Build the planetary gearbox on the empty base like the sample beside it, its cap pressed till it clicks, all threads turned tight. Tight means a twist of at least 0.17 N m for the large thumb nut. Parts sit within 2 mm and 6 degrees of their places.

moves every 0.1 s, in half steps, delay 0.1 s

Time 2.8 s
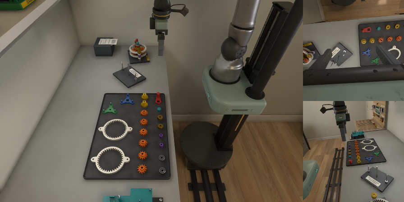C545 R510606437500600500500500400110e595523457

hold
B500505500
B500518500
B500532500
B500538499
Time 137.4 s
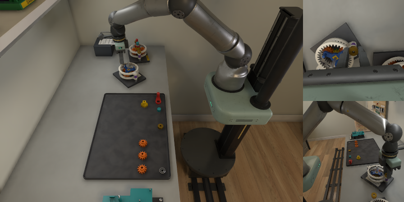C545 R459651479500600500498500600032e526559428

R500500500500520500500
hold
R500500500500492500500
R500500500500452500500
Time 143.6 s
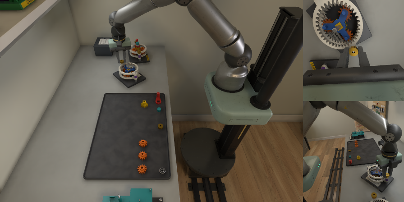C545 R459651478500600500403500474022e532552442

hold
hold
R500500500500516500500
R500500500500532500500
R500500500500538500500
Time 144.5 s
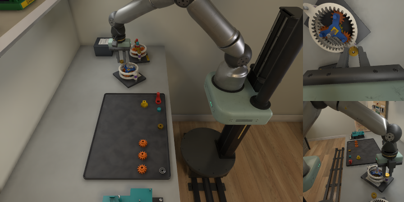C545 R459651478500600500400500502022e531552440

R500500500500502500510
R500500500500502500509
hold
hold
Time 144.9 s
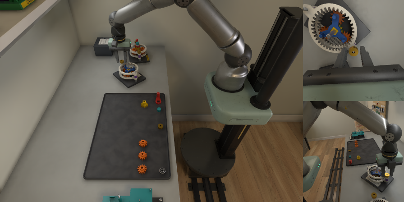C545 R459651478500600500400500503031e531552440

R500498500
R500482500
R502464500500498500503
R504450492500494500500
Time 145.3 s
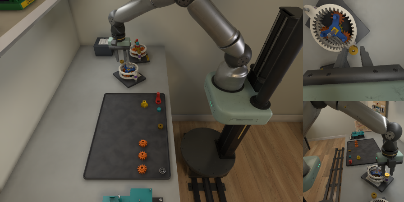C545 R459647478500600500400500502034e533551440

R509446480500490500500
R524466455500474500500
R537490429500458500500
R543500415500450500500
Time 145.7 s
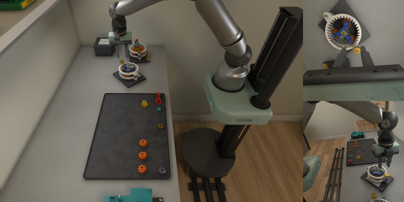C545 R464639469499600500402499483034e541544437

R545504412500448500500
R545506412500448498500
R543510409500448498500
R545514412500448500500
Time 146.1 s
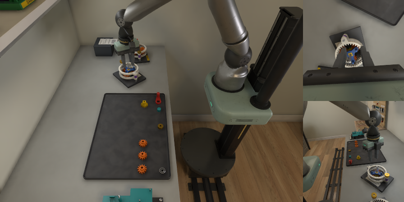C545 R474641449500600500416500445034e551537432

R545516412500448500500
R545518412500448500500
R545518412500448500500
R545518412500450500500
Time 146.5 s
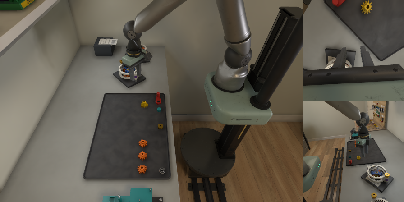C545 R484645429499600500445500416034e558533429

R545520412500450498500
R545520412500448498500
R545518412500448500500
R545518412500448500500
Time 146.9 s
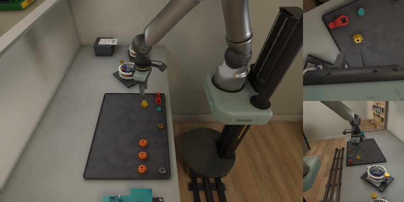C545 R494649409500600500482500402034e562532425

R545518412498448500500
R543520411498448500500
R545520412500448500500
R545522414500450500500
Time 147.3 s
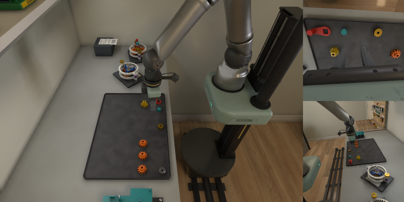C545 R504654389500600500523500403034e563533420

R541524421500454500500
R526530445500468500500
R513532472500484498500e489514474
R504520490
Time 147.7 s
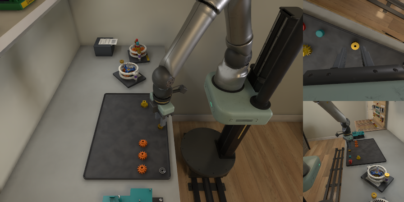C545 R510660376500600500547500412034e561536413

hold
hold
hold
R500510502500500500497
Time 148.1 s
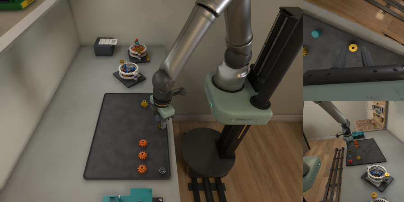C545 R510661376500600500547500412034e561536412

R500522502
R500526500
R500522500
R500512500
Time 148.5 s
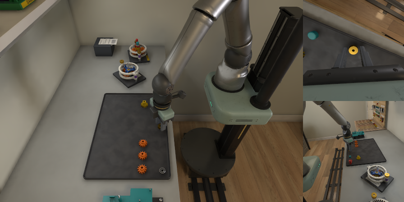C545 R510666376500600500547500412031e558538411

R500504500500500500481
hold
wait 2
R500498500
R500484500
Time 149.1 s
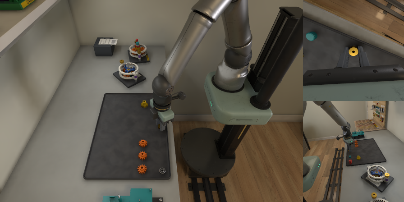C545 R510666376500600500547500412022e558539411

R498466504500498500500
R493448518500486500500
R485438537500470500500
R474450563500452500500
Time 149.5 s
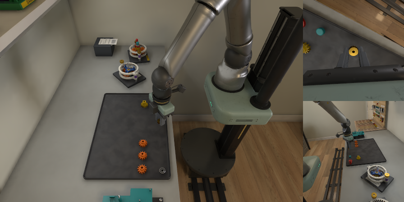C545 R509655380500600500557500418022e563534417

R467466581500438500500
R465474589500432500500
R465474589500432500500
R465474589500432500500
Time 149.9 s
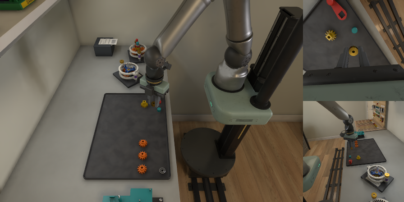C545 R501648399500600500590500456022e563531429

R465474589500430500500
R463474589500430500500
R463474589502430500500
R465476589502430500500
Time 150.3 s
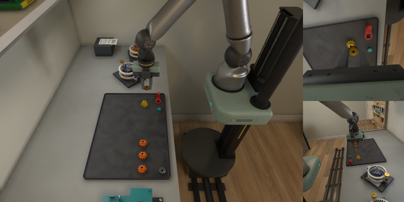C545 R493643419500600500600500508022e563530438

R465478589500430500500
R463482589500430500500
R465488589500430502500
R465492587500430502500
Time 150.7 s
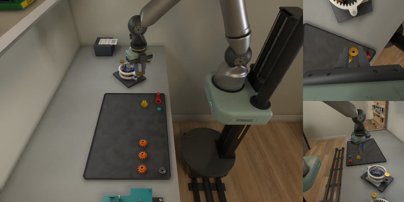C545 R485639439500600500581500558022e561531447

R467498583500436500500
R476518561500452500500
R485536535500470500500
R493540516500486500500
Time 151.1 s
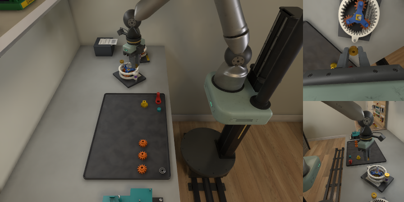C545 R480642453501600500555500584022e556534454

R498536504
R500522500
hold
hold
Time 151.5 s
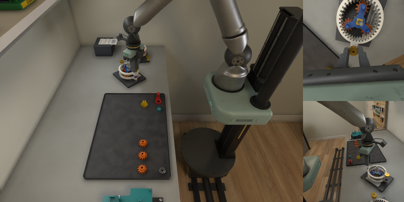C545 R480647454501600500553500585022e553536455

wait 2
R500502500
R500504500
R500508500
R500508500
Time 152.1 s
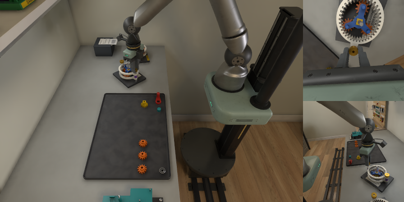C545 R480648454500600500553500585022e553536455

R500510500
R500510500
R500510500
R500500500
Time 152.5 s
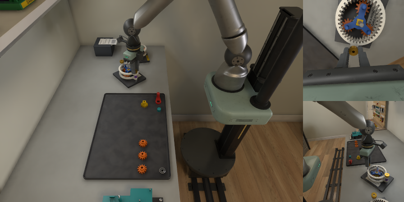C545 R480650454500600500553500585022e552537455

hold
hold
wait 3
R500500498500544500500
R500500498500590500500
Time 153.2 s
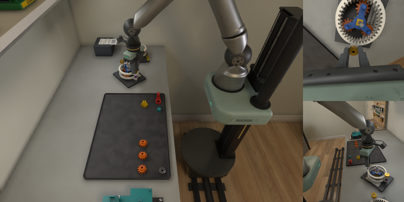C545 R480650454500600500565500576021e552537454

R500500498500606500500
R500500498500606500500
R500500498500604500500
R500500498500604500500
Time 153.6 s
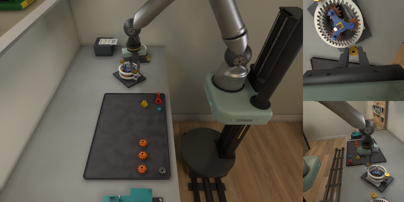C545 R480650454500600500600500506021e551536449

R500500498500606500500
R500500498500606500500
R500500498500606500500
R502500498500606498500
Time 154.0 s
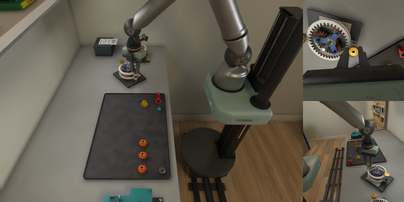C545 R480650454500600500572500431021e551536444

R502500498500606498500
R502500498500606500500e497504468
R502500498500604500500
R502500498500604500500
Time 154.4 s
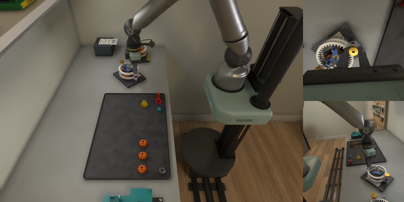C545 R480650454500600500499500400021e550537437

R502500498498606500500
R502500498498606500500
R502500498500606500500
R502500498500606500500
